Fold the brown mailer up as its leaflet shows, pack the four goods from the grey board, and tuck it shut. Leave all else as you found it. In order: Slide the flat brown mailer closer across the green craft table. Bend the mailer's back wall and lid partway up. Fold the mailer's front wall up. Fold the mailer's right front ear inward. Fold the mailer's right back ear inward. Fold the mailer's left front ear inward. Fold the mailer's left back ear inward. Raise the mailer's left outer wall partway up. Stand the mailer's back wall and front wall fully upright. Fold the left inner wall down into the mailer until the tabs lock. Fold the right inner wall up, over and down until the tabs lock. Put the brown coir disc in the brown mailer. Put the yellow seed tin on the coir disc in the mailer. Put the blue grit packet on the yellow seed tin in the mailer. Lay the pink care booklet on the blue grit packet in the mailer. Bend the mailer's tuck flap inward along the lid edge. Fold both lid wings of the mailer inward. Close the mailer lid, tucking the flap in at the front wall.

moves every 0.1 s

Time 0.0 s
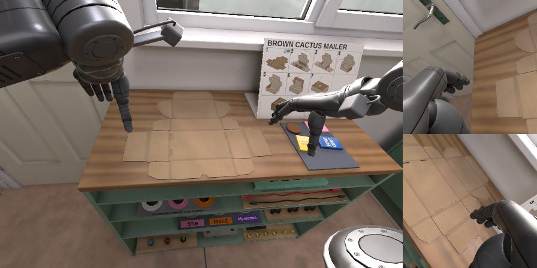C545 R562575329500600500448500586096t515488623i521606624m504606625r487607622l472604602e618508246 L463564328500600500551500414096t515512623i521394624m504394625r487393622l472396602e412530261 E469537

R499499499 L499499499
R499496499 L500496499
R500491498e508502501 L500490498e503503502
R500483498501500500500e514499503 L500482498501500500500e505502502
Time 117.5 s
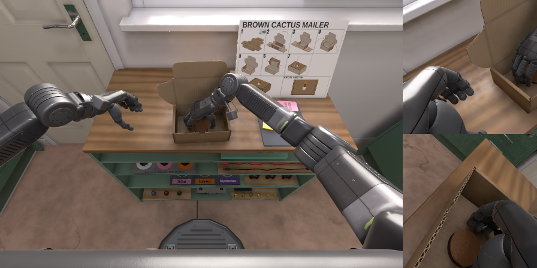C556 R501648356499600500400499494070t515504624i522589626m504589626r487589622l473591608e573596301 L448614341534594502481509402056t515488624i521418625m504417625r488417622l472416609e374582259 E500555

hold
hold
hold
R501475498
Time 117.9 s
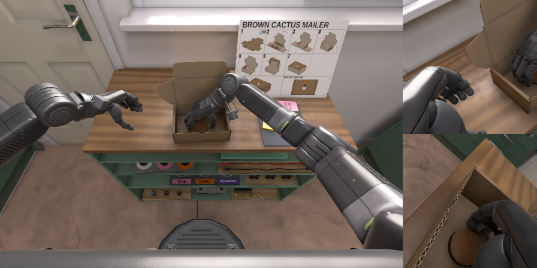C556 R501648356499600500400499494070t515504624i522589626m504589626r487589622l473591608e573596301 L448614341534594502481509402056t515488624i521418625m504417625r488417622l472416609e374582259 E500555

R503453497
R515440497e523478507
R530450496t500497500i499503500m500503500r500504500l500503499
R547466497t500491500i499509500m500509500r500509500l500508497
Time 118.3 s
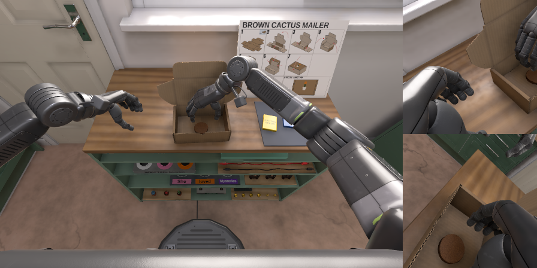C556 R506630355499600500400499494071t515504624i521590626m504590626r487590622l473592608e581590303 L448614341534594502481509402056t515488624i521418625m504417625r488417622l472416609e374582259 E500555

R555484496500502500500t500490500i500510500m500510500r501510500l500508497
R548495497499508500500
R535499497499515500500
R523500498499519500500r500501500
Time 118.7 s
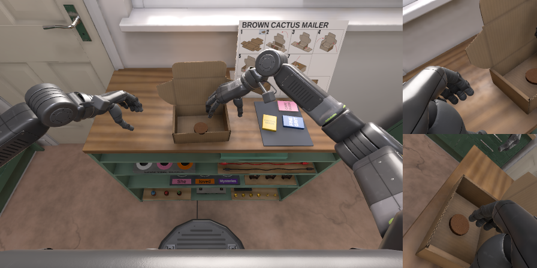C556 R523626354499600500400499503091t515494624i521600626m504600626r488600622l473599605e594589297 L448614341534594502481509402056t515488624i521418625m504417625r488417622l472416609e373582259 E500555

R521500498500521499500
R520499498500522499500
R520499498500522500500
R520500499500522500500
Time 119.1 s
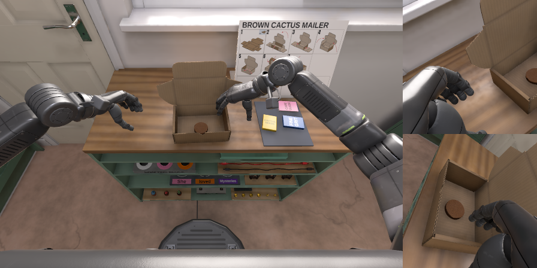C556 R531626354500600500405500531091t515493624i521600626m504600626r488601622l473599605e602590290 L448615341534594502481509402056t515488624i521418625m504417625r488417622l472416609e374582259 E500555

R521500499500522500500
R520500499501522500500
R521500499500522500500
R520500499500522500500
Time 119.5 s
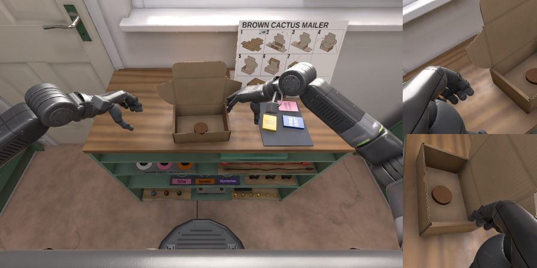C556 R538626354500600500418500558091t515493624i521600626m504600626r488601622l473599605e609590284 L448614341534594502481509402056t515488624i521418625m504417625r488417622l472416609e373582259 E500555

R520500500500522500500
R520501501500522500500
R520502502500522500500e510498489
R520503503500522500500
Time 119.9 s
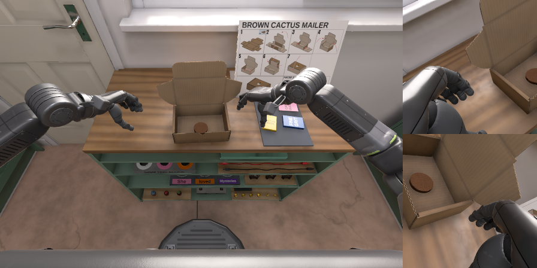C556 R546627355500600500438500579091t515493624i521600626m504600626r488601622l473599605e613590279 L448614341534594502481509402056t515488624i521418625m504417625r488417622l472416609e373582259 E500555

R520503503500522500500
R519504503500521500500
R518504505500521499500
R518505505500522499500
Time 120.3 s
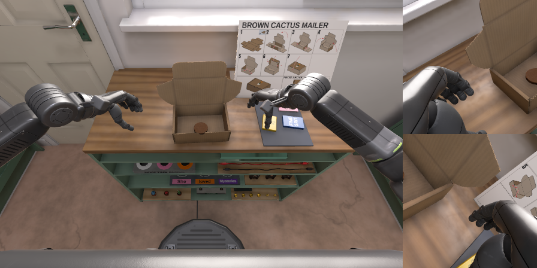C556 R553629356500600500463500593091t515493624i521600626m504600626r488601622l473599605e615591276 L448615342534594502481509402056t515488624i521418625m504417625r488417622l472416609e373582259 E500555

R518505506500522500500
R518505506500522500500
R517506507500522500500
R517506508500522499500
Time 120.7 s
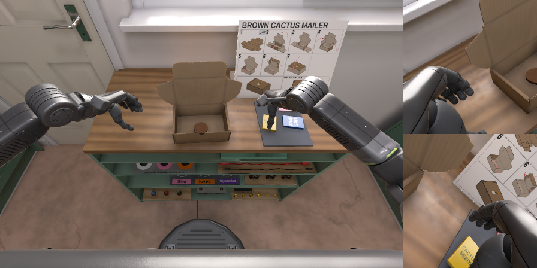C556 R560631359500600500492500600091t515493624i521600626m504600626r488601622l473599605e613593275 L448615342534594502481509402056t515488624i521418625m504417625r488417622l472416609e373582259 E500555

R517507508500521499500
R520507508500520500500
R522508509500517500500
R517505506500511500500
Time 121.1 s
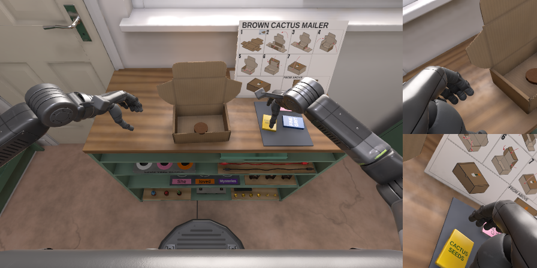C556 R567634362500600500519500598091t515493624i521600626m504600626r488601622l473599605e611596276 L448615342534594502481509402056t515488624i521418625m504417625r488417622l472416609e373582259 E500555

R508502503
hold
hold
hold
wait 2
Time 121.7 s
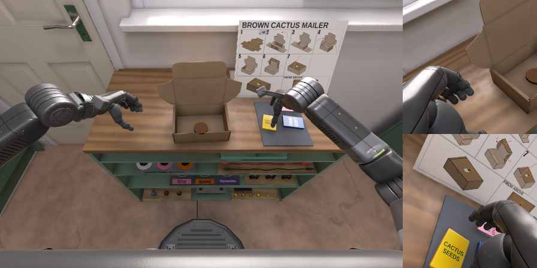C556 R569635363500600500523500597091t515493624i521600626m504600626r488601622l473599605e611596276 L448615342534594502481509402056t515488624i521418625m504417625r488417622l472416609e373582259 E500555

R499499500
hold
hold
hold
R500516499
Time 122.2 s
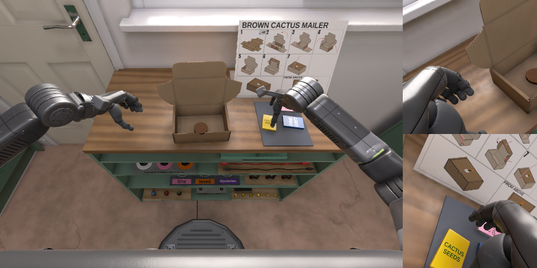C556 R569635363500600500523500597091t515493624i521600626m504600626r488601622l473599605e611596276 L448615342534594502481509402056t515488624i521418625m504417625r488417622l472416609e373582259 E500555

R501532499501500500500
R500537499
R501526500 L500499500
R500513500
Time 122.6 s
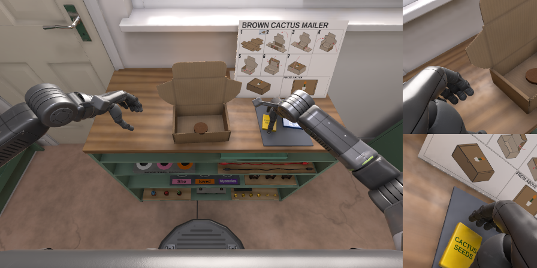C556 R569646363500600500523500597091t515493624i521600626m504600626r488601622l473599605e609600274 L448615342534594502481509402056t515488624i521418625m504417625r488417622l472416609e373582259 E500555

hold
L500499499
Rt500502500i500498500m500498500r500498500l500498501
Rt500505500i500496500m500496500r500496500l500496502
Ri500496500m500496500
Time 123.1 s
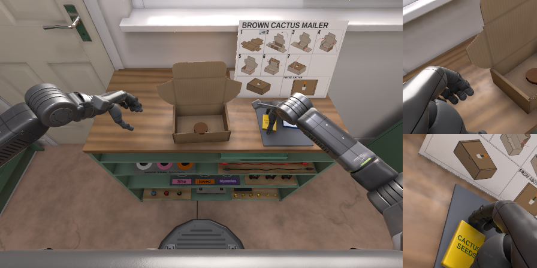C556 R569648363500600500523500597087t515496625i521597626m504598625r488599622l473598606e608600273 L448615342534594502481509402056t515488624i521418625m504417625r488417622l472416609e373582259 E500555

Rt500504500i500496500m500495500r500496500l500496502
Rt500504500i500496500m500495500r500496500l500496502
Rt500504500m500495500r500496500l500496502
Rt500504500i500497500m500495500r500496500l500496501
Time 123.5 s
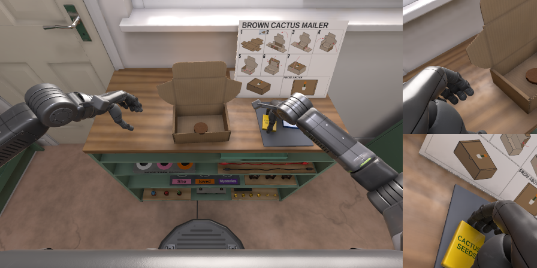C556 R569648363500600500523500597076t515501625i521592626m504593625r488594622l473592608e608600273 L448615342534594502481509402056t515488624i521418625m504417625r488417622l472416609e373582259 E500555

Rt500504500i500496500m500495500r500496500l500496501
Rt500504500m500495500r500496500l500496500
Rt499500500i500501500m501500500r500495500l499501500
Rt500506500i500499500m500499500
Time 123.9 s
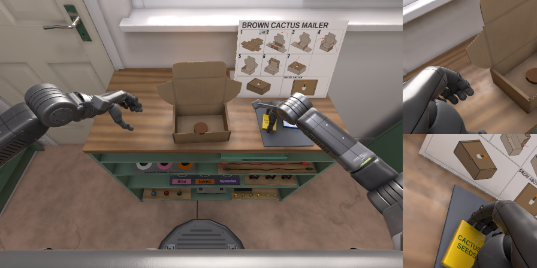C556 R569648363500600500523500597073t515502624i521590626m504590625r488589622l473584611e608600273 L448615342534594502481509402056t515488624i521418625m504417625r488417622l472416609e373582259 E500555

Rt500513500i500496500m500498499r500499500
R500496499t500516500i500493500m500496499r500499500
R501482499m500496500r500498500e505492504
R501468500t500515500i500492500m500494500l500498500e507488507
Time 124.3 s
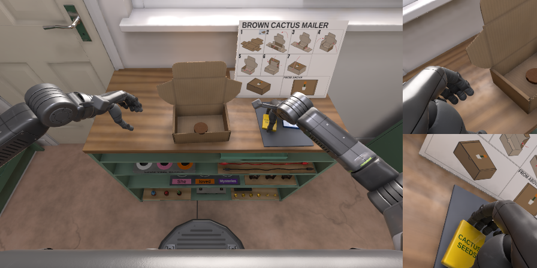C556 R569646363500600500523500597071t516505624i521590625m504590625r488590622l472588610e609600274 L448615342534594502481509402056t515488624i521418625m504417625r488417622l472416609e373582259 E500555

R501472500e506489506
R499487499
R500497499t499515500r500497500
hold
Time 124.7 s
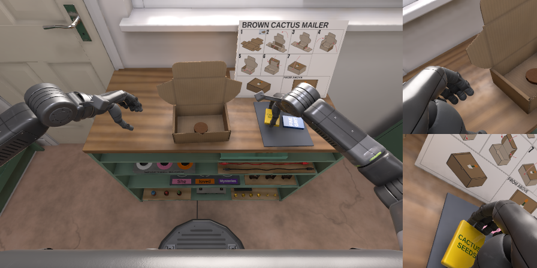C556 R569639363500600500523500597070t516504625i521590625m504590625r488589622l473586610e611597275 L448614342534594502481509402056t515488624i521418625m504417625r488417622l472416609e373582259 E500555

hold
R495492497500493500500
R490486494500485500500
R485481492500479500500
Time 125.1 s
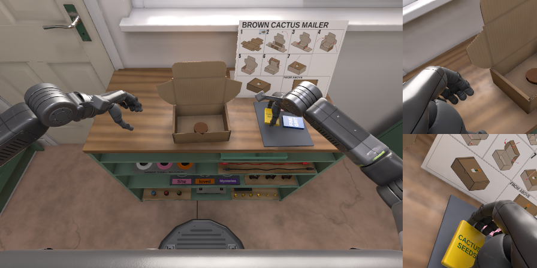C556 R567636362500600500514500599070t515504625i521590625m504590625r487589622l472586610e612596275 L448614341534594502481509402056t515488624i521418625m504417625r488417622l472416609e373582259 E500555

R483483492500478500500
R481485493500478500500
R480488493500479500500
R479489493500479500500
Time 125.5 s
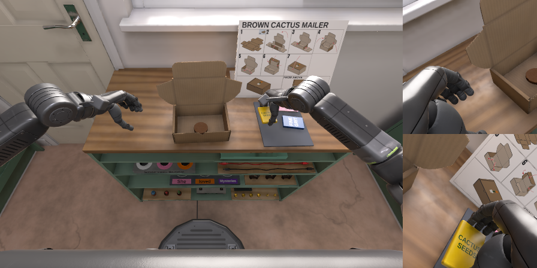C556 R560631360500600500485500599070t515504625i521590625m504590625r487589622l472586610e614592275 L448614342534594502481509402056t515488624i521418625m504417625r488417622l472416609e373582259 E500555

R478491494500479501500
R478493494500478501500
R477494495500478500500
R477495495500479500500
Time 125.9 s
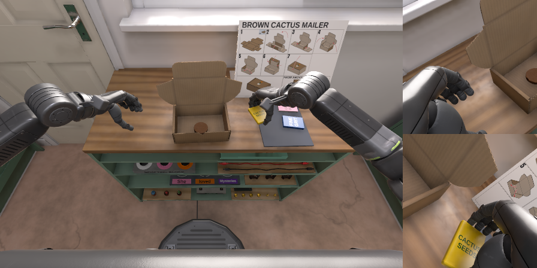C556 R552628358500600501458500591070t515504625i521590625m504590625r487589622l472586610e614591277 L448614342534594502481509402056t515488624i521418625m504417625r488417622l472416609e373582259 E500555

R476496495500479500500
R476496496500479500500
R476496496500479500500
R476497497500479500500
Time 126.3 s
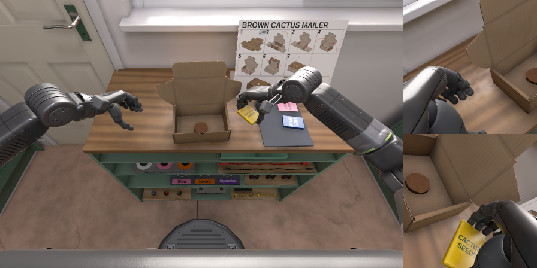C556 R542627356500600501434500575070t515504625i521590625m504590625r487589622l472586610e611590282 L448614341534594502481509402056t515488624i521418625m504417625r488417622l472416609e373582259 E500555

R477498498500479500500
R476498498499478501500
R476498498499478501500
R476497499500479501500
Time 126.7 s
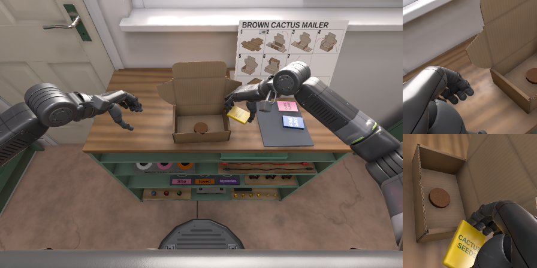C556 R533627355500600500416500554070t515504625i521590625m504590625r487589622l472586610e605590287 L448614341534594502481509402056t515488624i521418625m504417625r488417622l472416609e373582259 E500555

R476498499501479500500
R477498500500479500500
R476499499500478500500
R476498500500479500500
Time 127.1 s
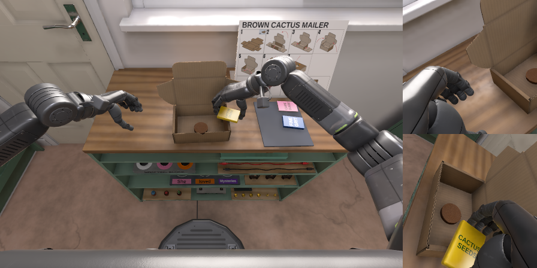C556 R524626356500600500404500528070t515504625i521590625m504590625r487589622l472586610e598590294 L448614341534594502481509402056t515488624i521418625m504417625r488417622l472416609e373582259 E500555

R476499499500479500500
R476499500500479500500
R475501499500480500500
R467508500501486500500
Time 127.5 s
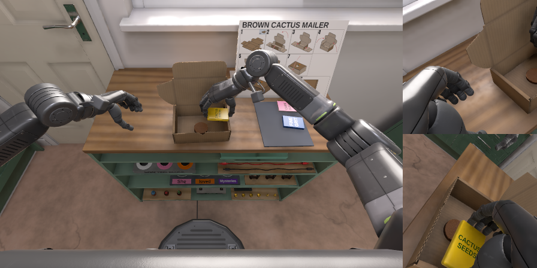C556 R515626356500600500400500500070t515504625i521590625m504590625r487589622l472586610e587588300 L448614341534594502481509402056t515488624i521418625m504417625r488417622l472416609e374582259 E500555

R459518500
R464532500
R477541501e477512500
R491540500
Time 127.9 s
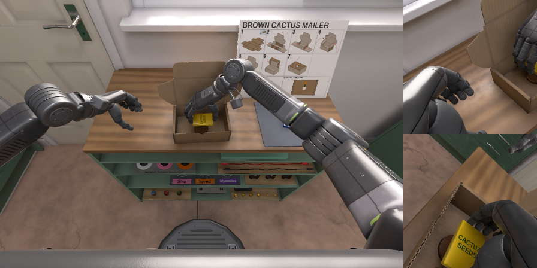C556 R502637356500600500400500494070t515504625i521590625m504590625r487589622l472586610e576592303 L448615341534594502481509402056t515488624i521418625m504417625r488417622l472416609e374582259 E500555

R498529500t500512500i499494500m500496500r501498500
R500515500t500504500i500498500m500499500r500499500
R501506500t500499500i500501500m500501500r500501500 L501499499
Rt500499500i500501500m500501500r500502500l500502500
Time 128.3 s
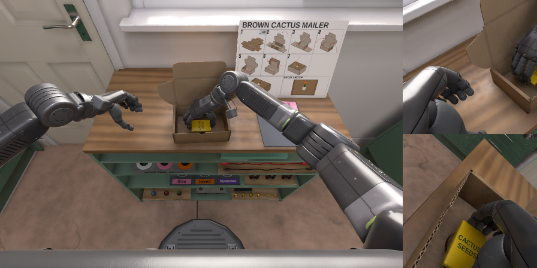C556 R500646356500600500400500495072t515503624i521590625m504590625r488590622l472586610e573594302 L448614341534594502481509402056t515488624i521418625m504417625r488417622l472416609e374582259 E500555

R501499499t500499500i500502500m500502500r500502500l500503500
Rt500498500i500503500m500503500r500503500l500501500
Rt500494500i500506500m500506500r500506500l500506498
Rt500493500i500507500m500507500r500508500l500510496
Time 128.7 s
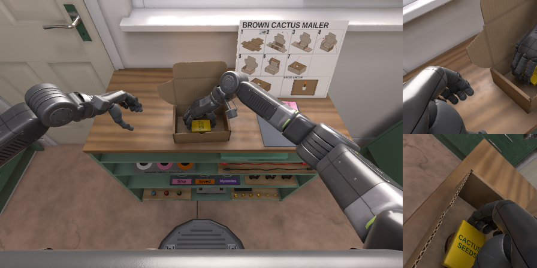C556 R501646356500600500400500495080t515499624i521594625m504594625r488594622l473589609e574594302 L448615341534594502481509402056t515488624i521418625m504417625r488417622l472416609e374582259 E500555

Rl500508497
Rl500506497
hold
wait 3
R502499499 L502498499
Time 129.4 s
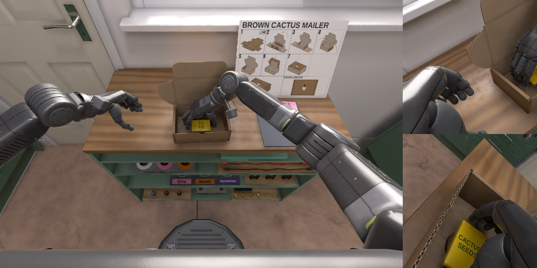C556 R501646356500600500400500495090t515494624i521599625m504599625r487600622l473596606e574594302 L448615341534594502481509402056t515488624i521418625m504417625r488417622l472416609e374582259 E500555

hold
hold
hold
R502475498
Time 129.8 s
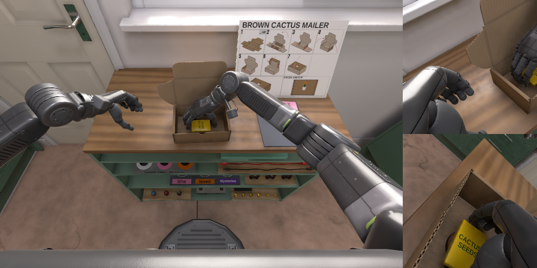C556 R501645356500600500400500495090t515494624i521599625m504599625r487600622l473596606e574594302 L448614341534594502481509402056t515488624i521418625m504417625r488417622l472416609e374582259 E500555

R506453497
R520444498
R536456497t500498500i500502500m500503500r500503500l499505498
R552474498t500497500i500503500l499506497
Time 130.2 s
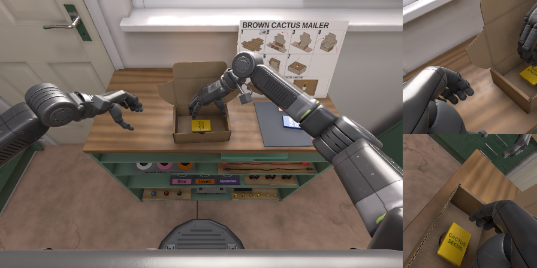C556 R510627356500600501400500495093t515493624i521601625m504600625r487601622l473598606e582589303 L448614341534594502481509402056t515488624i521418625m504417625r488417622l472416609e374582259 E500555

R560488498m500503500 L501499499
R564499498499500500500e539495483
R564501499499501500500e537494482
R565502501499503500500e535494481
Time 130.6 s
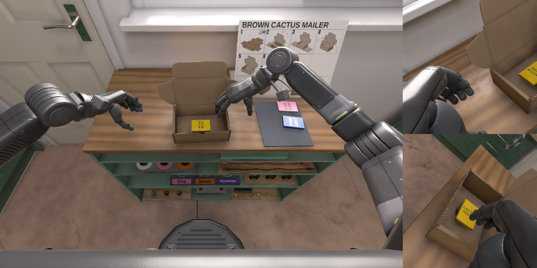C556 R533626355500600500400500496096t515491624i521602625m504602625r487602622l473600605e596587296 L448614341534594502481509402056t515488624i521418625m504417625r488417622l472416609e373582259 E500555

R564504502500505500500e531495480
R564506505500506500500
R563507506500506500500
R563509507499506500500
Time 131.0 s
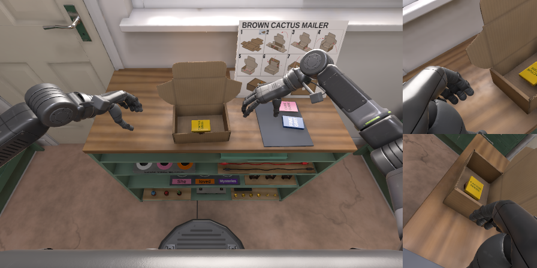C556 R557629358499600500400499503096t515492624i521602625m504602625r487602622l473600604e607585289 L448614342534594502481509402056t515488624i521418625m504417625r488417622l472416609e373582259 E500555

R562509508500506500500
R561509509500506499500
R561509509500506499500
R563509509500506499500
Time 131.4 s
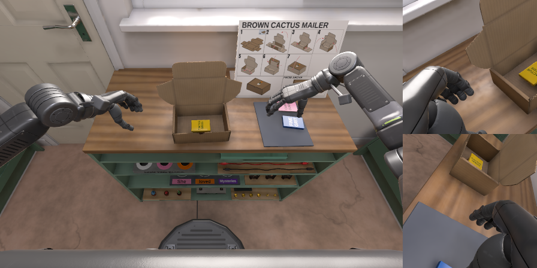C556 R581633361500600499401500511096t515492624i521602625m504602625r487602622l473600604e611583286 L448614341534594502481509402056t515488624i521418625m504417625r488417622l472416609e373582259 E500555

R559508508500505500500
R538505505
R515502501
R501499500
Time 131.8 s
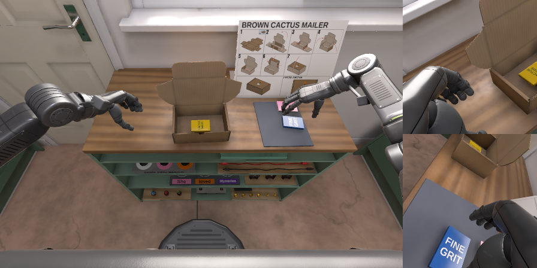C556 R594635363499600499401499515096t515492624i521602625m504602625r487602622l473600604e610581288 L448614341534594502481509402056t515488624i521418625m504417625r488417622l472416609e373582259 E500555

hold
hold
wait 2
R499499500 L499499499
hold
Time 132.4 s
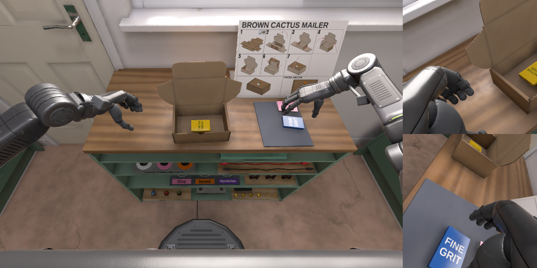C556 R594635363500600499401500515096t515492624i521602625m504602625r487602622l473600604e610581288 L448614341534594502481509402056t515488624i521418625m504417625r488417622l472416609e373582259 E500555

hold
hold
R500515498
R499530497501501500500
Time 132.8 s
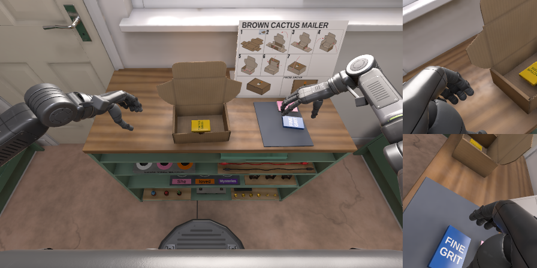C556 R594638363500600499401500515096t515492624i521602625m504602625r487602622l473600604e610582288 L447614341534594502481509402056t515488624i521418625m504417625r488417622l472416609e373582259 E500555

R499536496
R500525498
R500512499
R499504499
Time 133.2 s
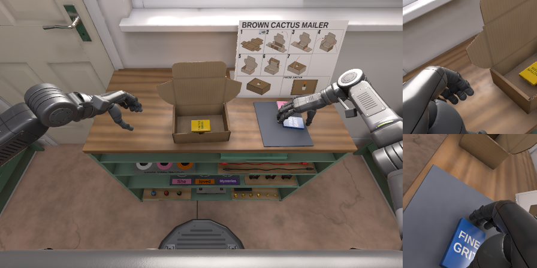C556 R594648363500600500401500515096t515492624i521602625m504602625r487602622l473600604e607586288 L447614341534594502481509402056t515488624i521418625m504417625r488417622l472416609e373582259 E500555

hold
R500499499t500503500i500496500m500497500r500498500l500497502
Rt500505500i500494500m500495500r500496500l500495502
Rt500505500i500495500r500496500
